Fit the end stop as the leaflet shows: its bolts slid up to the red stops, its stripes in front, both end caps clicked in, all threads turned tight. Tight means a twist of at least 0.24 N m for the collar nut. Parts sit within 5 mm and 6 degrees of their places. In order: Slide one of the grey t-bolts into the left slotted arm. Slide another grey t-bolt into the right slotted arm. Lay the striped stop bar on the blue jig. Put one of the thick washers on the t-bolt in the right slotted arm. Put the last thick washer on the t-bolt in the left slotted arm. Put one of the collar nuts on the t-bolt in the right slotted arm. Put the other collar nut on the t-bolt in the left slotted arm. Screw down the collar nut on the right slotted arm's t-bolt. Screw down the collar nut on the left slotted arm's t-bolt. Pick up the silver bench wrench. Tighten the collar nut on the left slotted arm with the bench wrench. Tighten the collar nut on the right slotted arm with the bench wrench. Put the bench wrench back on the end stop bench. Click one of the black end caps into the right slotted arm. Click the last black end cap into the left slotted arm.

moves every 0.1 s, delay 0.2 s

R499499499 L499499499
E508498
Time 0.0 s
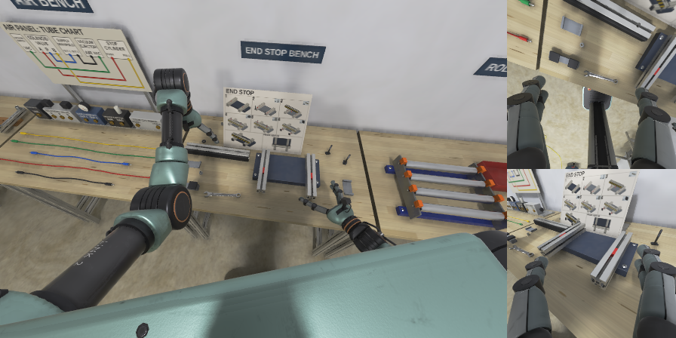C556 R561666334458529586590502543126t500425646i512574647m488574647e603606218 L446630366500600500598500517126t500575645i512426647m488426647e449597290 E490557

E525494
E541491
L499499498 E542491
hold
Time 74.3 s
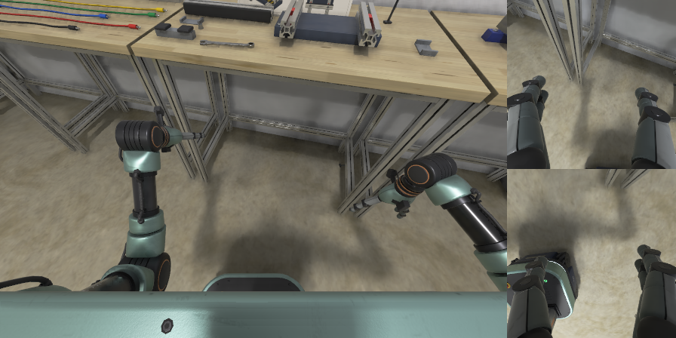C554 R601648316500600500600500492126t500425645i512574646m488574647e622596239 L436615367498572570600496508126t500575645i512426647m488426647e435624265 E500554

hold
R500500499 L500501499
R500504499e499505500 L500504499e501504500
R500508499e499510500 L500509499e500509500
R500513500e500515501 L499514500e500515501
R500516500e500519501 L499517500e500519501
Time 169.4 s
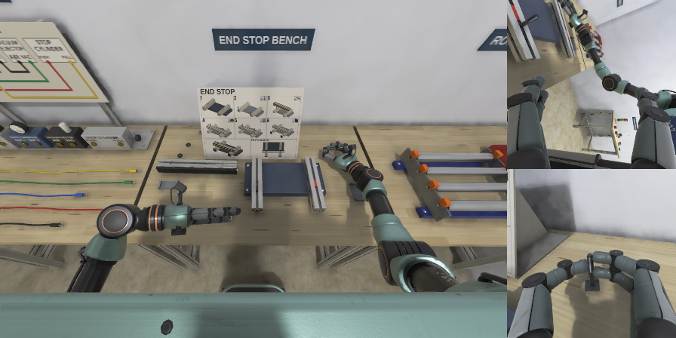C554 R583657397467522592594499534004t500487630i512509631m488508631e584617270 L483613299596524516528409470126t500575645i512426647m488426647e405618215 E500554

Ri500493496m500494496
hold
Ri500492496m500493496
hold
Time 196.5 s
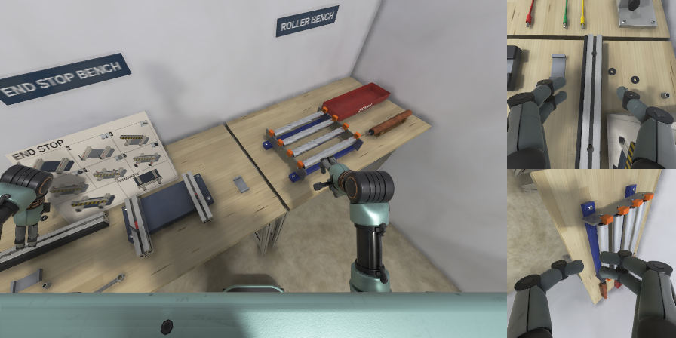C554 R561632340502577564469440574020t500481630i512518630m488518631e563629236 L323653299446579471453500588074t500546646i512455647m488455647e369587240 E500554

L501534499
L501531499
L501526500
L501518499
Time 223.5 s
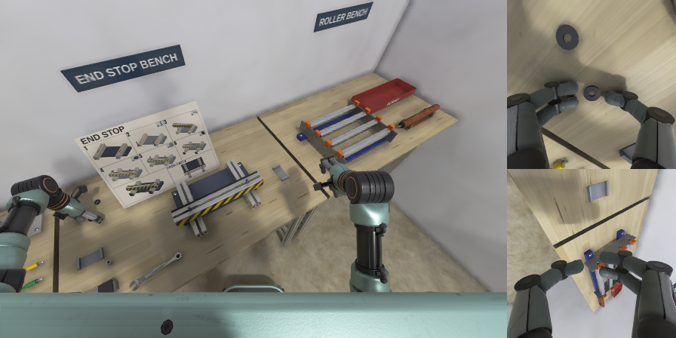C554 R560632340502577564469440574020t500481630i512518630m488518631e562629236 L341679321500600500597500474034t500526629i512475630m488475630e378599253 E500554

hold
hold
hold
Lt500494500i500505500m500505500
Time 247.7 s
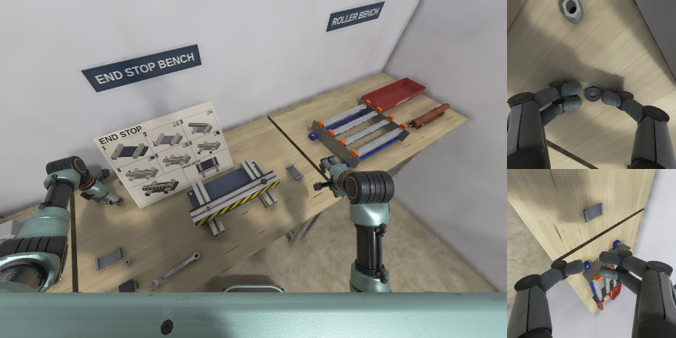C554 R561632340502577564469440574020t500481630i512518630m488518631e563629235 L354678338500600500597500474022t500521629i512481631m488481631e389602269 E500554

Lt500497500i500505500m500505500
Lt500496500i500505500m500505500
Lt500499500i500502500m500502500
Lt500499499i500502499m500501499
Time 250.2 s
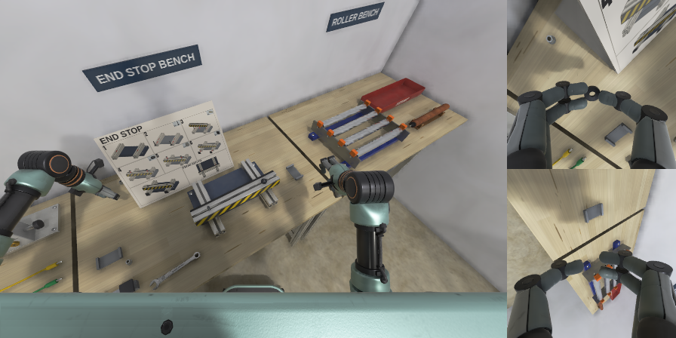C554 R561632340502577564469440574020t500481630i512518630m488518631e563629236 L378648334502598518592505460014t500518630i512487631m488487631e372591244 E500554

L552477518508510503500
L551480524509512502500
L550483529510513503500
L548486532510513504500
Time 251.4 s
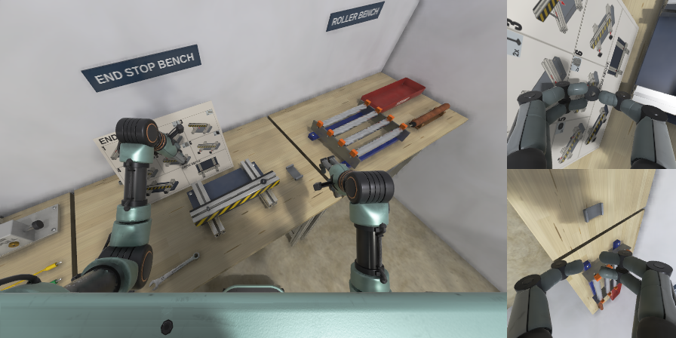C554 R560632340502577564469440574020t500481630i512518630m488518631e562629235 L435631370505586551562537431014t500518630i512487631m488487631e431620272 E500554

L533493524508507505500
L523495516507505504500
L512496508
L505498502502501501500
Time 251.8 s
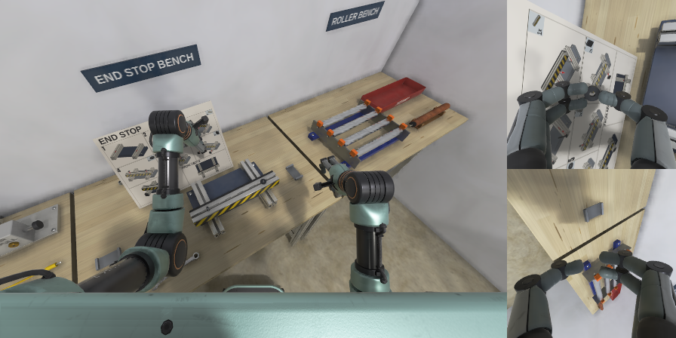C554 R560632340502577564469440574020t500481630i512518630m488518631e562629235 L449629381505581559552548430014t500518630i512487631m488487631e446618276 E500554

hold
hold
hold
hold
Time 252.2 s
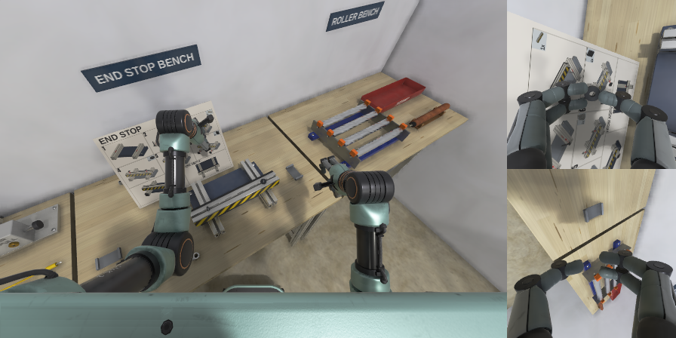C554 R560632340502577564469440574020t500481630i512518630m488518631e562629235 L451628382505580560551550430014t500518630i512487631m488487631e448618276 E500554

hold
L498500499
hold
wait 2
B497500500
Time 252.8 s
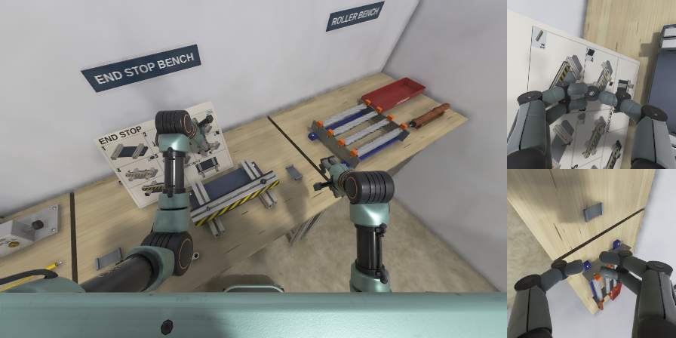C554 R560632340502577564469440574020t500481630i512518630m488518631e562629235 L450629382505580560551550430014t500518630i512487631m488487631e448618276 E500554

B488498500
B476496500
B463494500
B451492500
B441490500
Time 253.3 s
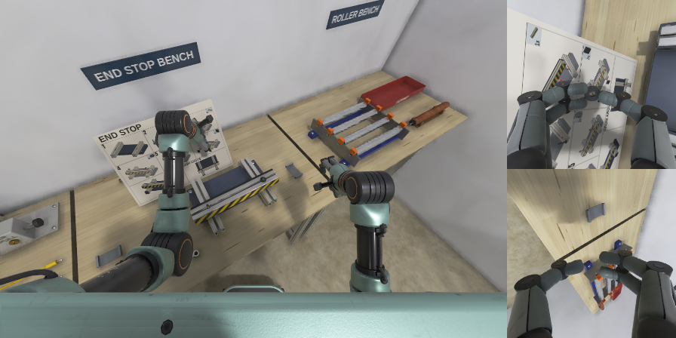C554 R560632339502577564469440574020t500481630i512518630m488518631e562628232 L450629381505580560551549430014t500518630i512487631m488487631e448618273 E500554

B438489500
B435489500
B434489500
B438490500
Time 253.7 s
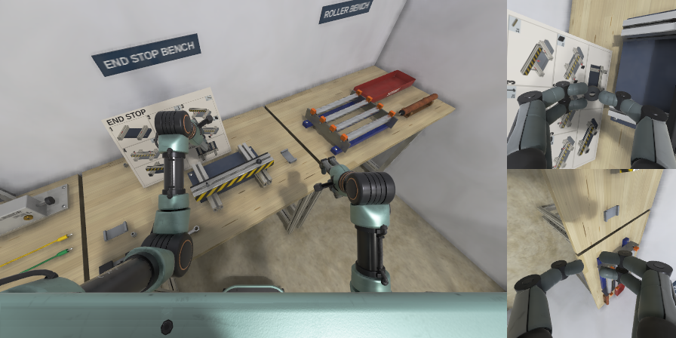C554 R560632340502577564469440573020t500481630i512518630m488518631e562629235 L450629382505580560551550430014t500518630i512487631m488487631e448618276 E500554

Lt500495497m500503499 B443491500
B452493501
B463494501
B475496500
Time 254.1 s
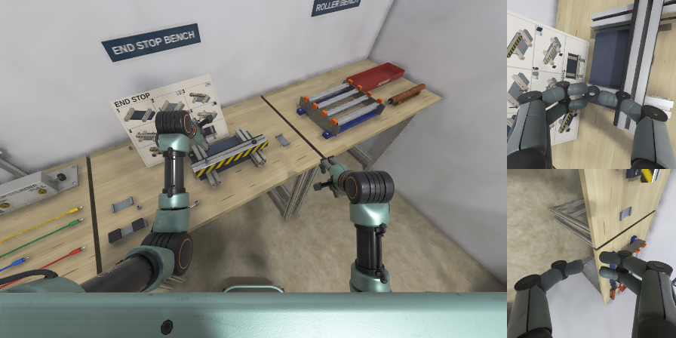C554 R560631341502577564469439573020t500481630i512518630m488518631e562629234 L450628383505579561551550430014t500518630i512487631m488487631e448618275 E500554

B488498499
hold
hold
hold
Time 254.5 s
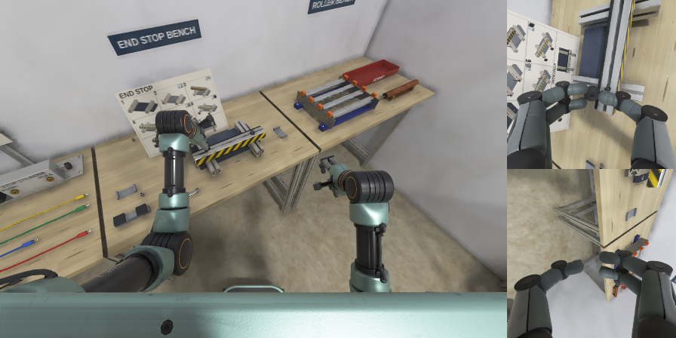C554 R560631341502577564469439573020t500481630i512518630m488518631e562629237 L450628383505579561551550430014t500518630i512487631m488487631e448618278 E500554

hold
hold
hold
hold
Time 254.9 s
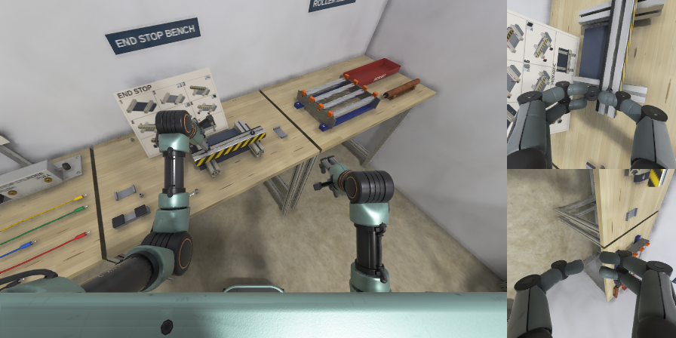C554 R560632340502577564469440574020t500481630i512518630m488518631e562629234 L450629382505580560551550430014t500518630i512487631m488487631e448618275 E500554

L500500500
hold
hold
L500500498497500500500
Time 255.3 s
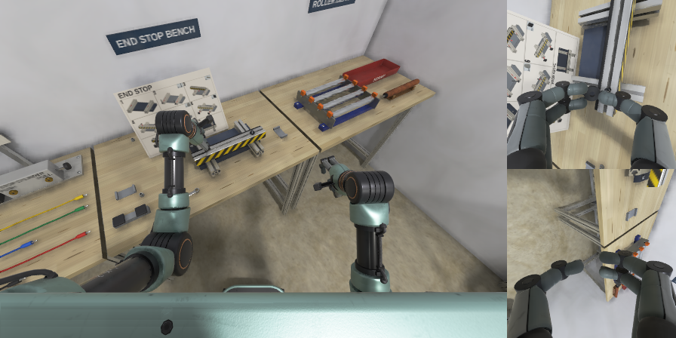C554 R560632340502577564469440574020t500481630i512518630m488518631e562629235 L450629382505580560551550430014t500518630i512487631m488487631e448618276 E500554

L500502499492500501500
L499506501485500501500
L499509502478500502500
L499512502473500502500
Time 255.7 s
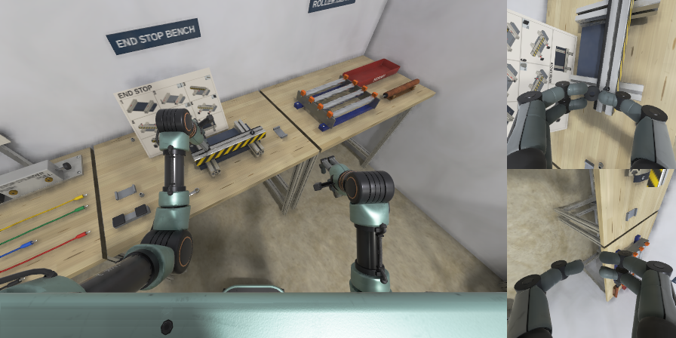C554 R560632340502577564469440574020t500481630i512518630m488518631e562629235 L450630382504584554551545426014t500518630i512487631m488487631e448615281 E500554

L499512502472500502500
L499512501474500502500
L500512500477500502500
L500512499483500501500
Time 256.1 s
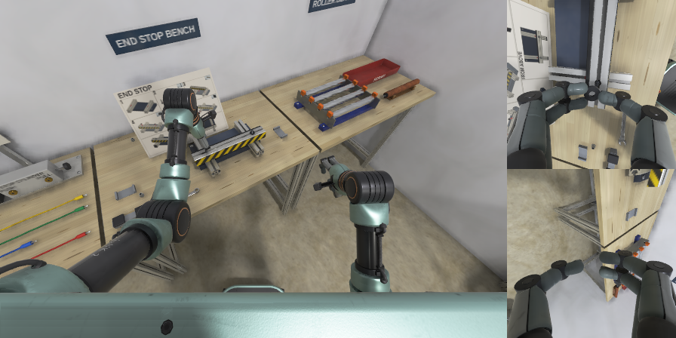C554 R560632340502577564469440574020t500481630i512518630m488518631e562629235 L450636382502598520550516415014t500518630i512487631m488487631e446601297 E500554

L500513499
L500510498498500500500
L499505497
hold
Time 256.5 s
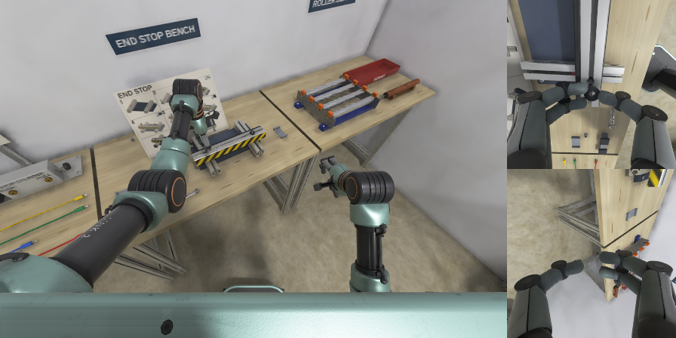C554 R560632340502577564469440574020t500481630i512518630m488518631e562629235 L450642382500600499550499413014t500518630i512487631m488487631e445593303 E500554

L500500499
hold
hold
hold
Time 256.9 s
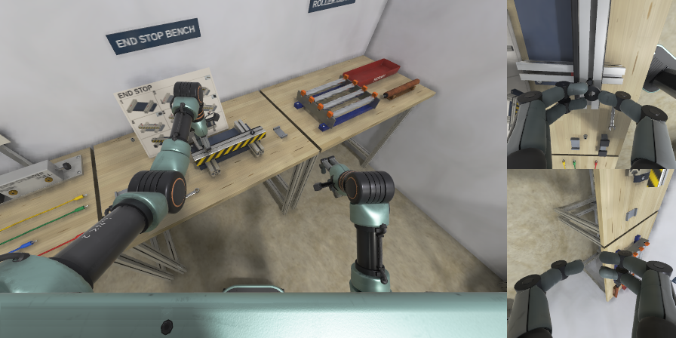C554 R560632340502577564469440574020t500481630i512518630m488518631e562629235 L450642382500600500550500413014t500518630i512487631m488487631e445594303 E500554

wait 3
L499500499
L499502500
L499503500
L499504500
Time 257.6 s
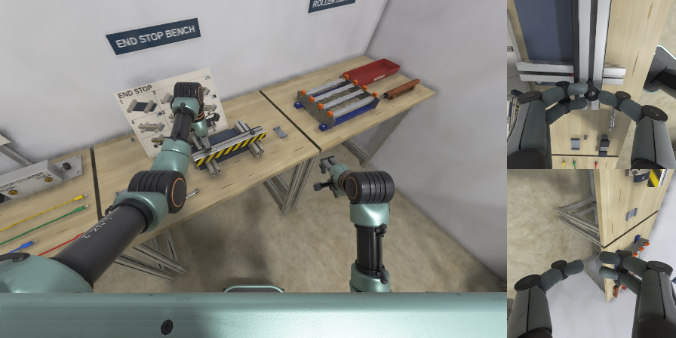C554 R560632340502577564469440574020t500481630i512518630m488518631e562629235 L450643382500600500550500413014t500518630i512487631m488487631e445593303 E500554

L499504499
L499504499501500500500
L500504499
hold
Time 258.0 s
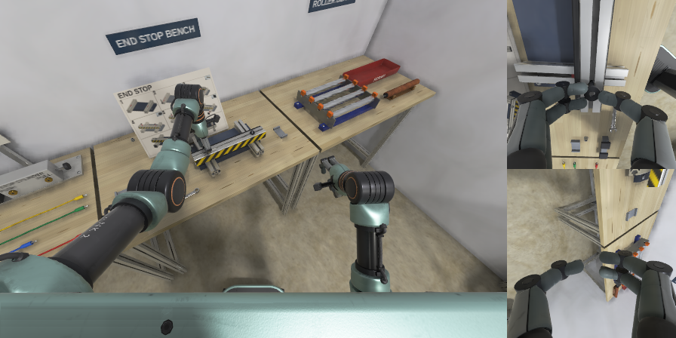C554 R560632340502577564469440574020t500481630i512518630m488518631e562629235 L450645383500600500550500413014t500518630i512487631m488487631e445593303 E500554

L500500499
L500500498
L500501498
L500501498
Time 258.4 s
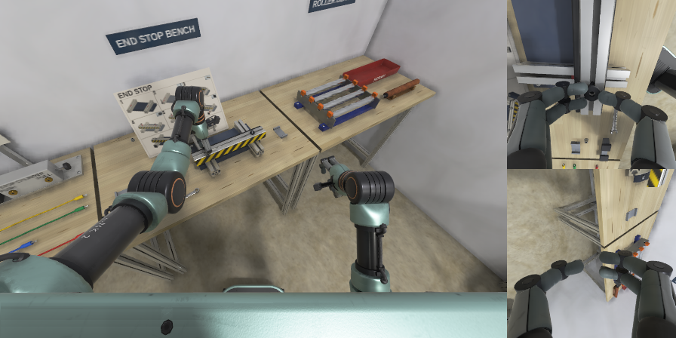C554 R560632340502577564469440574020t500481630i512518630m488518631e562629235 L450646383500600501550500413014t500518630i512487631m488487631e445594303 E500554

L500501499
hold
L500500499
L499501499
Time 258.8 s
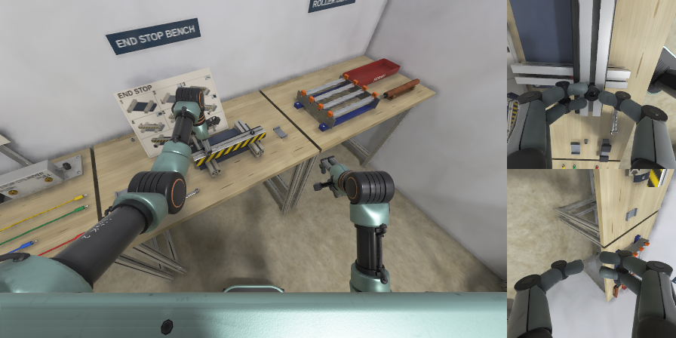C554 R560632340502577564469440574020t500481630i512518630m488518631e562629235 L450647383500600500550500413014t500518630i512487631m488487631e445594303 E500554

L499503498
L499504498
L500504499
L500505499
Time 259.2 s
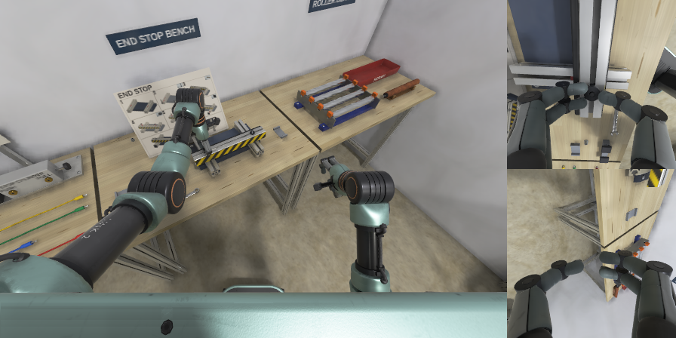C554 R560632340502577564469440574020t500481630i512518630m488518631e562629235 L449648383500600500550500413014t500518630i512487631m488487631e445594303 E500554

L500504499
L500504498
L500502499
L500498499
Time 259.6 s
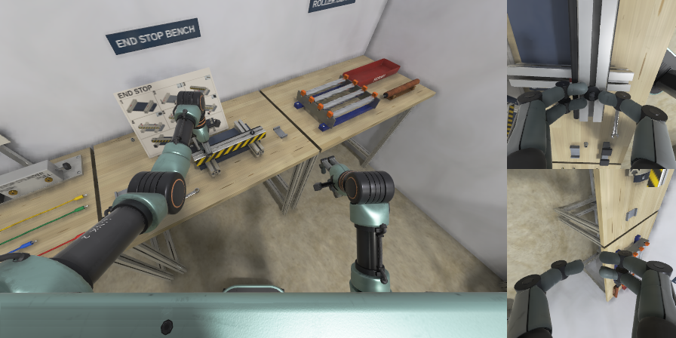C554 R560632340502577564469440574020t500481630i512518630m488518631e562629235 L450650383500600500550500413014t500518630i512487631m488487631e445594303 E500554

hold
hold
hold
L500499498
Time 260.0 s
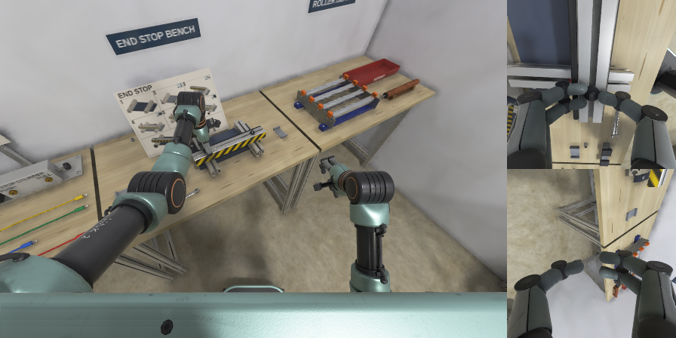C554 R560632340502577564469440574020t500481630i512518630m488518631e562629235 L450650383500600500550500413014t500517630i512487631m488487631e445594303 E500554

hold
Lt500497499i500502499m500503499
Lt500499500i500501500m500501500
Lt500501500i500499500m500499500
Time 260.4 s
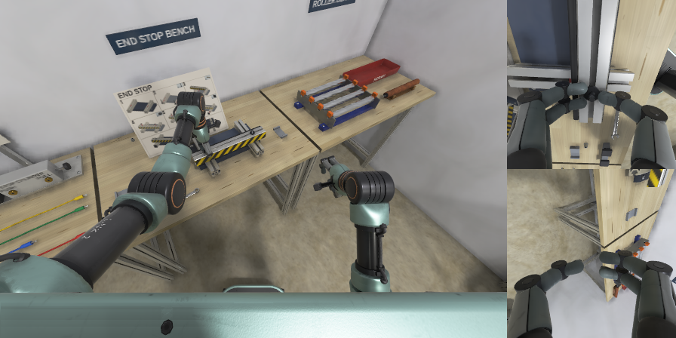C554 R560632340502577564469440574020t500481630i512518630m488518631e562629235 L450650383500600501550500413014t500517630i512487631m488487631e445594303 E500554

Lt500503500i500497500m500497500
L500497499t500504500i500496500m500496500
L499491499t500509500i500490499m500490499
L499484498t500505499
